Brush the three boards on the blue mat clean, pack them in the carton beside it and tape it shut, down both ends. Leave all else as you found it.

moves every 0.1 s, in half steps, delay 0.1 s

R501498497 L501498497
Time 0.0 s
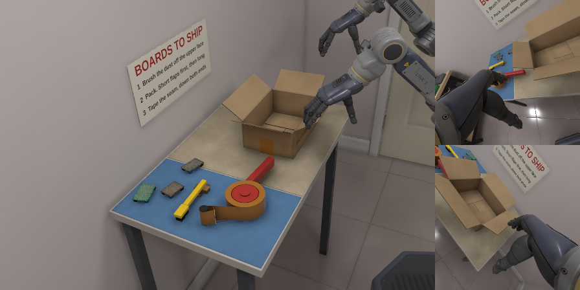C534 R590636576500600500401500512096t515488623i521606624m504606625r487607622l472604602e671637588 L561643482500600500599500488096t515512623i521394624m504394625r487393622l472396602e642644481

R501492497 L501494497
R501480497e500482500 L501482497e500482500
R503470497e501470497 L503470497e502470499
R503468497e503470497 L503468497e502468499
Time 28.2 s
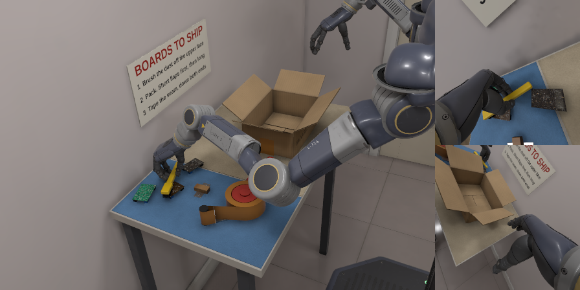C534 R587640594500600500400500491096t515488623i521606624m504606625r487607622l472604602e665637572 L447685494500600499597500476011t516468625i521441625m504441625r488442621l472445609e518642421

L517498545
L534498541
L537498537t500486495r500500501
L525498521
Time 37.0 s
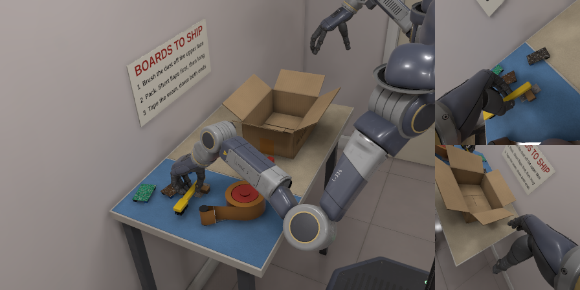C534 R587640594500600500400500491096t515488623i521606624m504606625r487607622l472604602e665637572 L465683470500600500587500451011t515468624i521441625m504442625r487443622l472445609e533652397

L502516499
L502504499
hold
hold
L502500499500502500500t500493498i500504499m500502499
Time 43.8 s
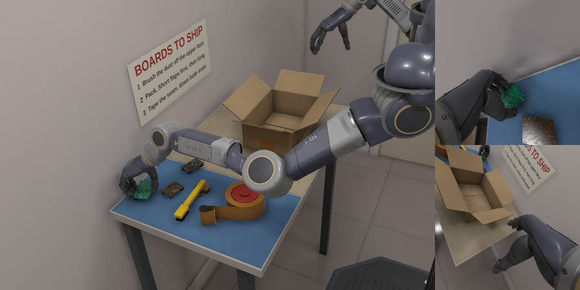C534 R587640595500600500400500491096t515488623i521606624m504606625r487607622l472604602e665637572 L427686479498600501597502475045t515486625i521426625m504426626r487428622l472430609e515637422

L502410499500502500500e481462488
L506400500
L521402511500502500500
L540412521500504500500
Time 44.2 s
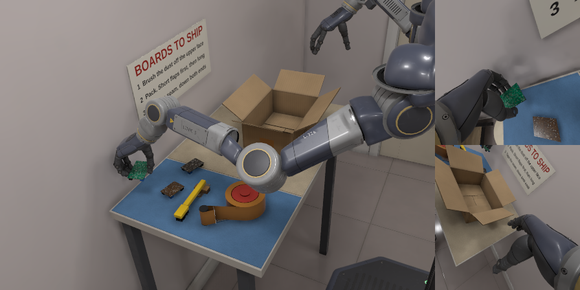C534 R587640594500600500400500491096t515488623i521606624m504606625r487607622l472604602e665637572 L428666480498600501597502474045t515486625i521426625m504426626r487428622l472430609e511630419

L560434535500508500500
L575456547499512498500
L584476552499512498500e501502504
L587486555500512500500
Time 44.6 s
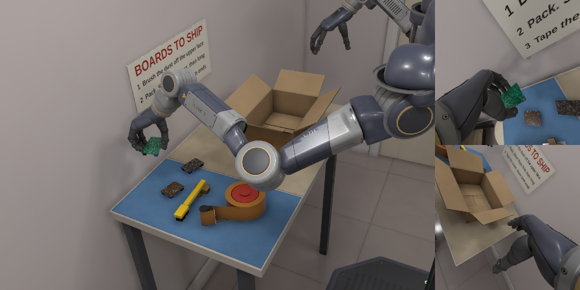C534 R587640594500600500400500491096t515488623i521606624m504606625r487607622l472604602e665637572 L442653489498600501595502468045t515486625i521426625m504426626r487428622l472430609e511628418

L589492554502512499500
L589492554501512497500
L586490553499512498500e500504523
L587492555500512500500e499500526
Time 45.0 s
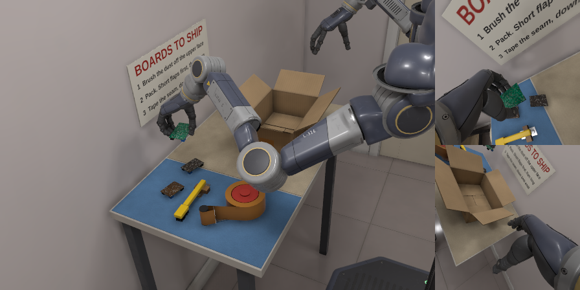C534 R587640594500600500400500491096t515488623i521606624m504606625r487607622l472604602e665637572 L461651501498600501591502460045t515486625i521426625m504426626r487428622l472430609e512631420

L586490553500512500500
L588490552499514498500
L588490552499514498500
L586490553500512500500e504496544
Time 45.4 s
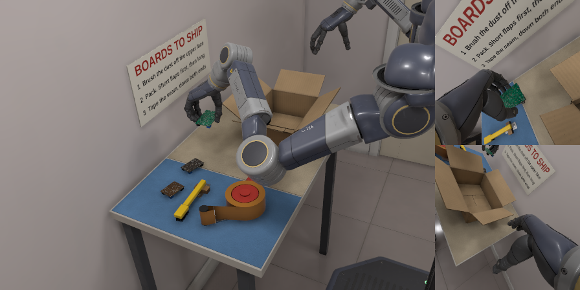C534 R587640595500600500400500491096t515488623i521606624m504606625r487607622l472604602e665637572 L480649514498600501587502451045t515486625i521426625m504426626r487428622l472430609e512631427

L586490553502512499500e504494545
L586490553502512499500e506492549
L586492553500512500500e508490555
L586490553500512500500e511488558
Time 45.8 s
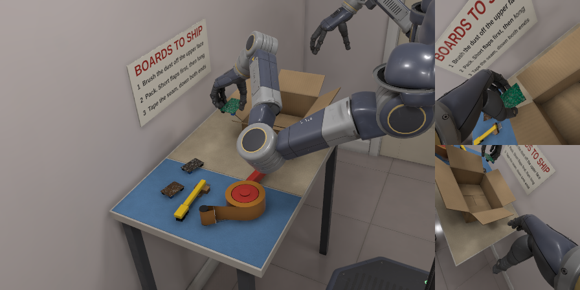C534 R587640595500600500400500491096t515488623i521606624m504606625r487607622l472604602e665637572 L499648526498600501582502443045t515486625i521426625m504426626r487428622l472430609e513630437

L586490553500512500500e514488559
L586490553500512500500e517486562
L586492553502512499500e521486563
L586492553502512499500
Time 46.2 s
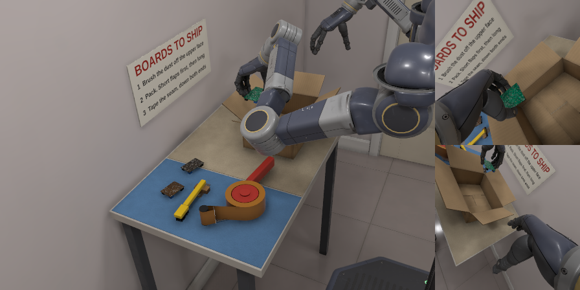C534 R587640595500600500400500491096t515488623i521606624m504606625r487607622l472604602e665637572 L518646539498600501577502436045t515486625i521426625m504426626r487428622l472430609e516627450

L585494556500510500500
L582498559500506500500
L578502560502504499500
L571506559502504499500e541482559
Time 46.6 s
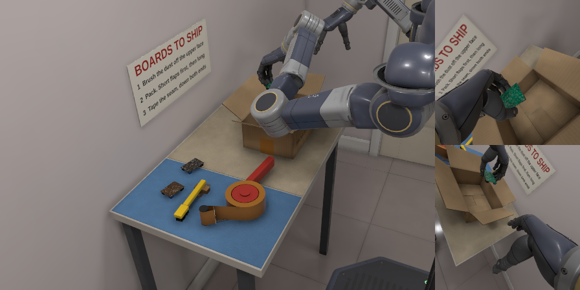C534 R587640595500600500400500491096t515488623i521606624m504606625r487607622l472604602e665637572 L536645552498600501572502431045t515486625i521426625m504426626r487428622l472430609e523624465

L551506545
L531502527
L514500510
L504500500
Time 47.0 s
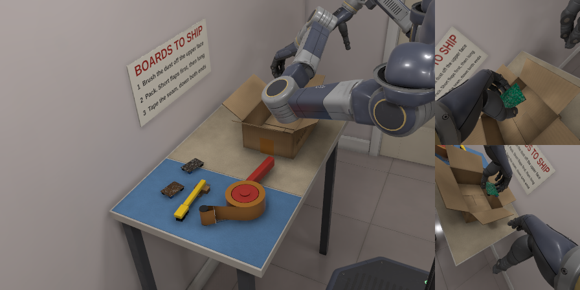C534 R587640595500600500400500491096t515488623i521606624m504606625r487607622l472604602e665637572 L546647561499600502571502430045t515486625i521426625m504426626r487428622l472430609e530622475

hold
hold
L500512496t499496499r501502499
L500530496
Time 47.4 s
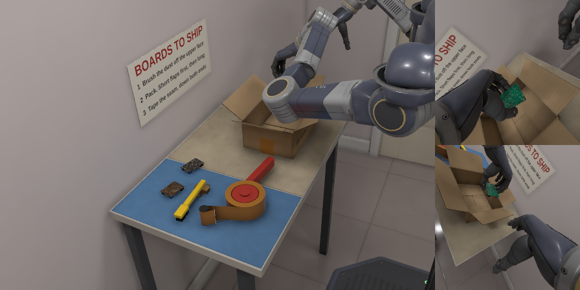C534 R587640595500600500400500491096t515488623i521606624m504606625r487607622l472604602e665637572 L546647562499600502571502430045t515486625i521426625m504426626r487428622l472430609e531622475

L500558496
L501580497500500500500m500502499r499500500
L500592496e507540485
L500594496e507538485
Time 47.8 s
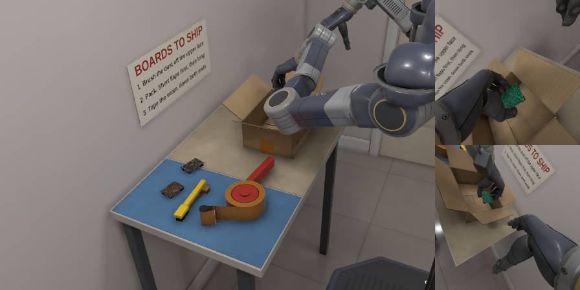C534 R587640595500600500400500491096t515488623i521606624m504606625r487607622l472604602e665637572 L546662561499600502571502430045t515486624i521426625m504426626r488430621l472430609e531628473

L500590496500500500500e510536486
L500580496
L499560496500500500500
L501544497
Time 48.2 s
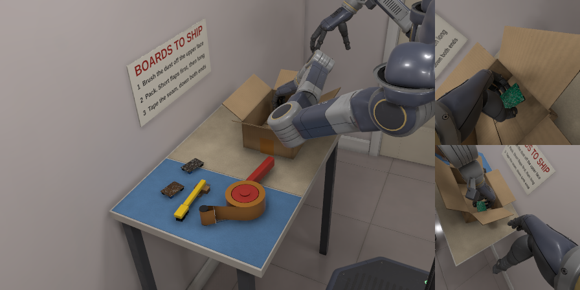C534 R587640595500600500400500491096t515488623i521606624m504606625r487607622l472604602e665637572 L546681561499600501571502430045t515486624i521426625m504426625r487429621l472430609e533636469

L501532497
L501524497
L499512498
hold
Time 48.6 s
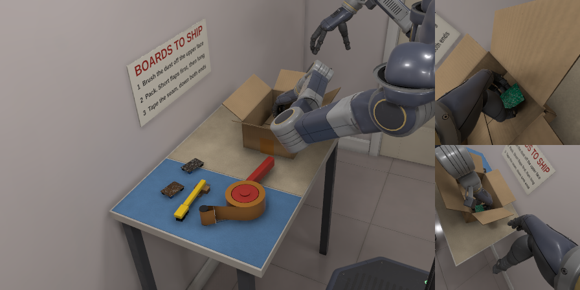C534 R587640595500600500400500491096t515488623i521606624m504606625r487607622l472604602e665637572 L546687561499600501571502430045t515486624i521426625m504426625r487429621l472430609e535640468

hold
Lt501497500m500501500
Lt500499500i500501500
Lt500501500i500499500m500499500r500499500l500499500
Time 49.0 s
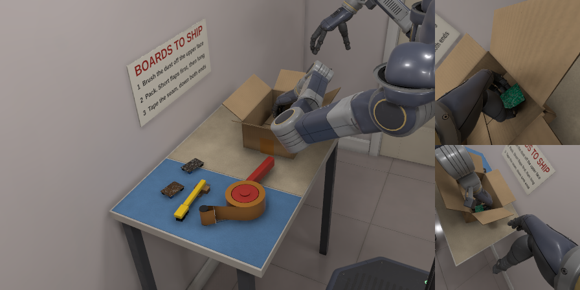C534 R587640595500600500400500491096t515488623i521606624m504606625r487607622l472604602e665637572 L546687561498600501571502430045t515486624i521426625m504426625r487429621l472430609e535640468

Lt500502500i500498500m500498500r500498500l500497500
Lt500503500i500496500m500496500r500496500l500496500
Lt500505500i500495500m500495500r500495500l500495500
Li500492500m500492500r500488500l500486500
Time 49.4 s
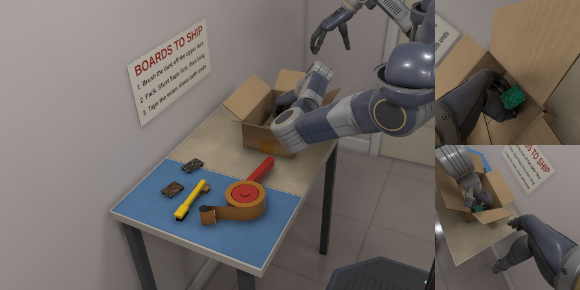C534 R587640595500600500400500491096t515488623i521606624m504606625r487607622l472604602e665637572 L546688561499600501571502430050t515489624i521423625m504423625r487427621l472427609e535640468

Lt500502500
hold
Lt500499500m500498500
Lr501499500
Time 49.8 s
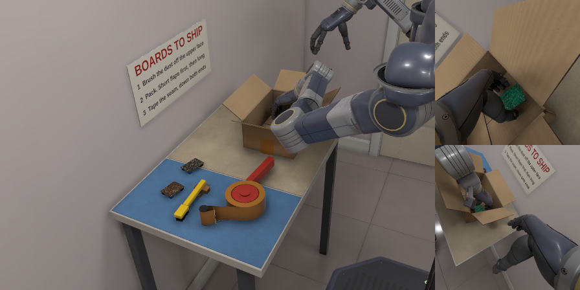C534 R587640595500600500400500491096t515488623i521606624m504606625r487607622l472604602e665637572 L546688561499600501571502430060t515491624i521416625m504416625r487415621l472414609e535640468

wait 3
L501496497
L501482497
L501462497
L499434498e487470511
L499408498e485460516
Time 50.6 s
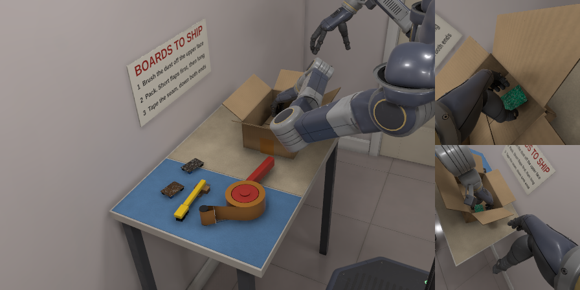C534 R587640595500600500400500491096t515488623i521606624m504606625r487607622l472604602e665637572 L546684561499600501571502430060t515491624i521416625m504416625r488415621l472414609e535639469

L501394497e486454520
L500392496e489450521
L495394491
L483402483
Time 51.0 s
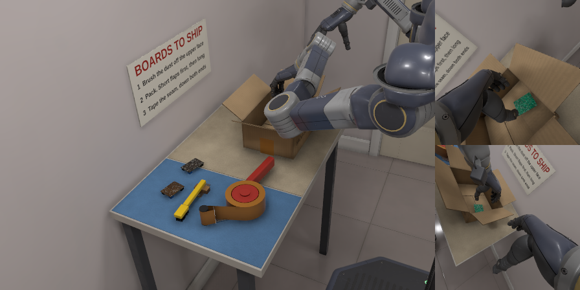C534 R587640595500600500400500491096t515488623i521606624m504606625r487607622l472604602e665637572 L546662561499600501571502430060t515491624i521416625m504416625r488415621l472414609e531629472

L456428463
L434458444500498500500e455490453
L422484433
L419500432
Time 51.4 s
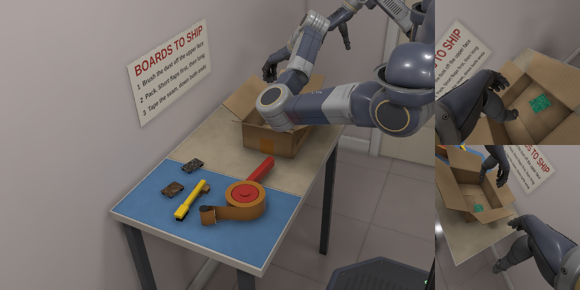C534 R587640595500600500400500491096t515488623i521606624m504606625r487607622l472604602e665637572 L537646554498600501572502430060t515491624i521416625m504416625r488415621l472414609e524624468

L418506430
L419504432500498500500e467516425
L419504432e472510425
L418504430
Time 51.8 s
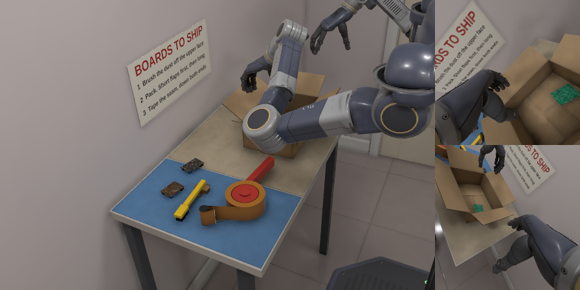C534 R587640595500600500400500491096t515488623i521606624m504606625r487607622l472604602e665637572 L519647539499600502572502431060t515491624i521416625m504416625r488415621l472414609e516628451

L418504430500498500500
L418504430
L419504432500498500500
L418504430e495506436
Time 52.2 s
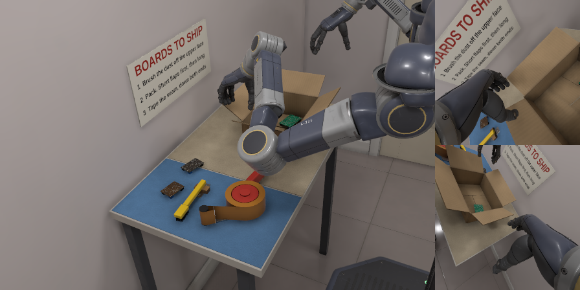C534 R587640595500600500400500491096t515488623i521606624m504606625r487607622l472604602e665637572 L501648524499600501573502432060t515491624i521416625m504416625r488415621l472414609e513632434

L418506430e498502437
L416504431500498500500e500502444
L418504430e503502452
L419504432500498500500e505502456
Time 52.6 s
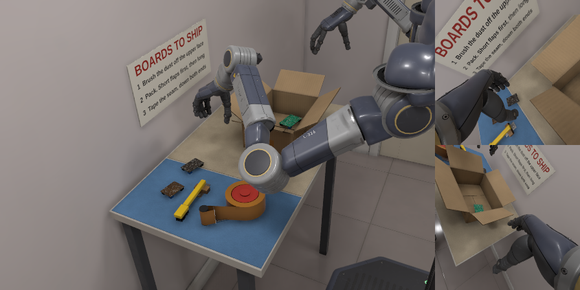C534 R587640595500600500400500491096t515488623i521606624m504606625r487607622l472604602e665637572 L483649509499600501574502433060t515491624i521416625m504416625r488415621l472414609e513633420

L419504432e504500460
L418506430e504498464
L418508430501498502500e504498471
L422518433e504498475
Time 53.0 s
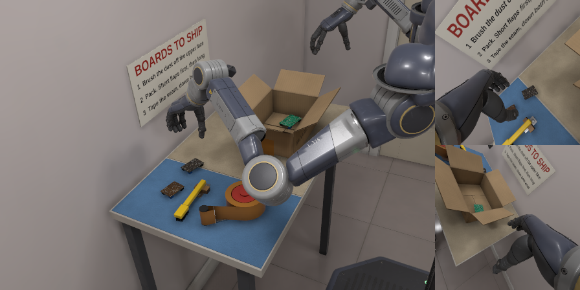C534 R587640595500600500400500491096t515488623i521606624m504606625r487607622l472604602e665637572 L464651494499600501574501433060t515491624i521416625m504416625r488415621l472414609e514633411

L434542444500498500500
L449566455
L471586474
L489592489
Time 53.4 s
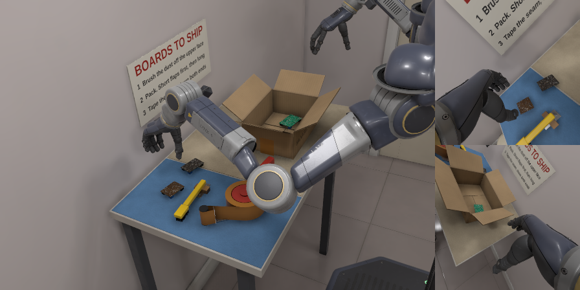C534 R587640594500600500400500491096t515488623i521606624m504606625r487607622l472604602e665637572 L449660482499600501575501434060t515491624i521416625m504416625r488415621l472414609e516635407

L499574496
L501548497e511516500
L504522499
hold
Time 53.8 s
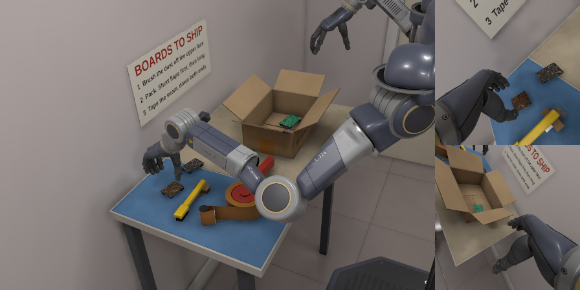C534 R587640594500600500400500491096t515488623i521606624m504606625r487607622l472604602e665637572 L448676481499600501575501434060t515491624i521416625m504416625r488415621l472414609e520642407

L502498499
hold
L502500499t500499500r500502500l500502500
L502510499t500494500i500503500m500501500
L502524499t500498500i500502500m500502500
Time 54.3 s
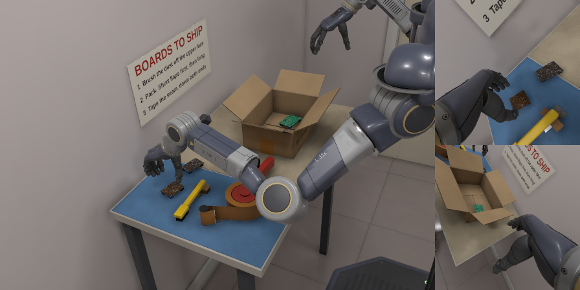C534 R587640594500600500400500491096t515488623i521606624m504606625r487607622l472604602e665637572 L448677481499600501575502434060t515490624i521416625m504416625r488416621l472415609e520642407

L502538499t500495500i500503500
L503546501t500501500i501500500
L502540499i500499500
L502528499i500499500
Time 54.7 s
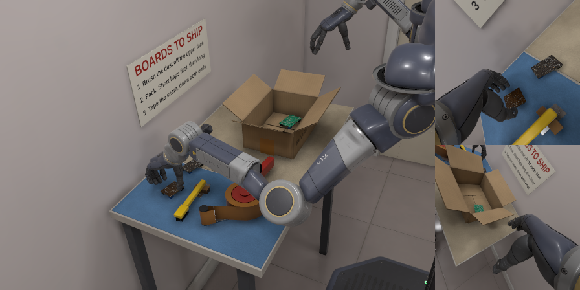C534 R587640594500600500400500491096t515488623i521606624m504606625r487607622l472604602e665637572 L448686481499600501575501434054t515487624i521418625m504417625r488417621l472416609e522645408

L501520497
L501518497
hold
L502502499
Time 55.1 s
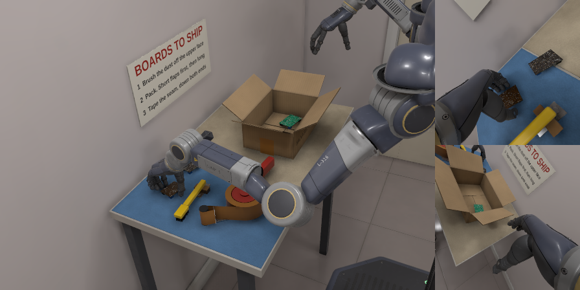C534 R587640594500600500400500491096t515488623i521606624m504606625r487607622l472604602e665637572 L448690481499600501575502434056t515488624i521418625m504417625r488417621l472416609e523647408

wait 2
L502500499t501496501i500504500m500504500r500504500l500504500
L501498497501498502500t501495500i500505500m500505500r500505500l500505500
Li500505500m500505500l500505500
L500498500t500495500i500505500m500505500r500505500l500505500
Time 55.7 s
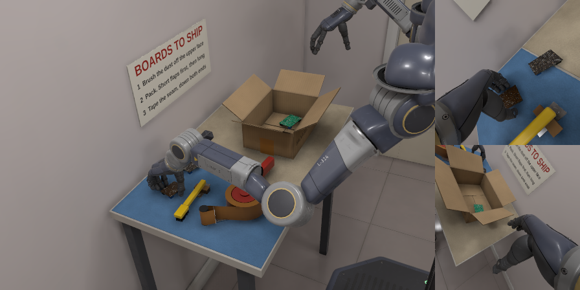C534 R587640594500600500400500491096t515488623i521606624m504606625r487607622l472604602e665637572 L448690481498600501576502434052t515487625i521420625m504420625r488420621l472419609e524647409

L500498500t500496500i500505500m500505500r500505500l500505500
Lt500496500i500505500m500505500l500505500
Lt500496500i500505500m500505500r500504500l500505500
Lt500499500i500501500m500501500r500505500l501505500
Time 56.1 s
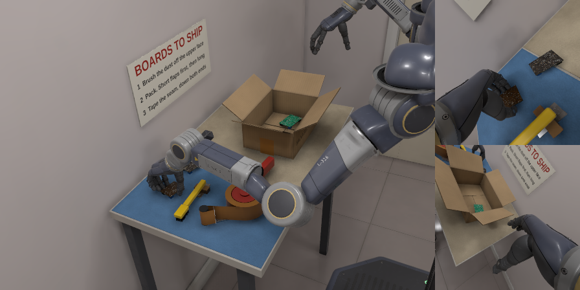C534 R587640594500600500400500491096t515488623i521606624m504606625r487607622l472604602e665637572 L448690481498600501576502435042t515483624i521426625m504426626r488426621l472425609e524647409

Lt500497500r500505500
hold
Lr500499500
Li500501500r500499500
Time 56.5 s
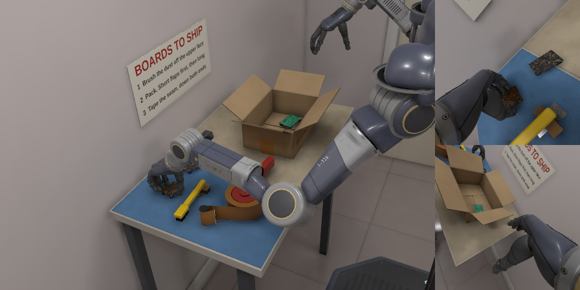C534 R587640594500600500400500491096t515488623i521606624m504606625r487607622l472604602e665637572 L448690481498600501576502435042t515484625i521427626m504427626r488429621l473430609e524647408

L502498499
L502488499
L501474497
L501450497e485478493
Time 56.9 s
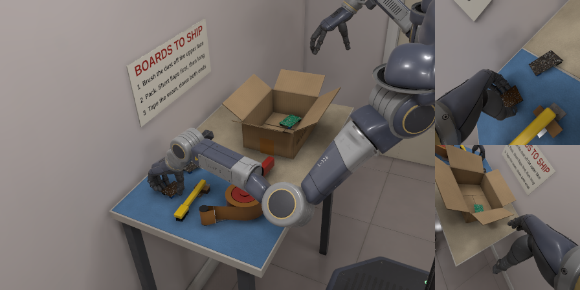C534 R587640594500600500400500491096t515488623i521606624m504606625r487607622l472604602e665637572 L448689481498600501576502435042t515483625i521426626m504426626r488428622l473430609e523647408

L502430499
L504412500
L510406505
L530412517499502498500
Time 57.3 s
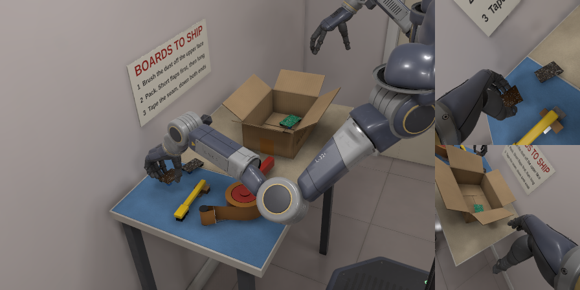C534 R587640594500600500400500491096t515488623i521606624m504606625r487607622l472604602e665637572 L448675481498600501576502435042t515483625i521426626m504426626r488428622l473430609e520642407

L551424532e482472504
L568446545e488484509
L577464550500502500500e494496517
L582476555e496502523
